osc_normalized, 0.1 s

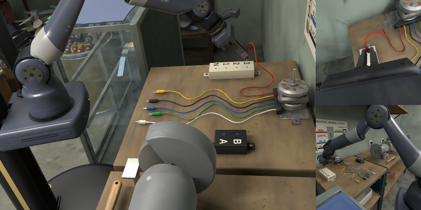R 759 2 89, 62 -17 -77, -27 -96 -1, 12. Camera 449 -1005 647, -1 82 -57, 98 -9 -15

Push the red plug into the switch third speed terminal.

[0.003, 0.000, -0.011, 0.000, 0.000, 0.000, 0.99]
